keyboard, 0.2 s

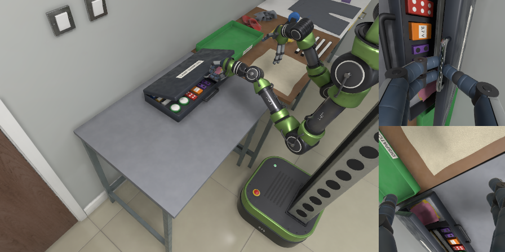R 470 739 1148, -12 95 28, 38 31 -87, 126, tips 0 -75 145, 12 74 146, -12 74 146. L 160 795 1010, -58 68 44, -54 -73 41, 3, tips 0 9 144, 12 -11 147, -12 -11 146. Base. Camera 1761, 4 77 63, 100 -5 0

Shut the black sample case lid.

R> x1 L> d5 f15 s3 i1 x3
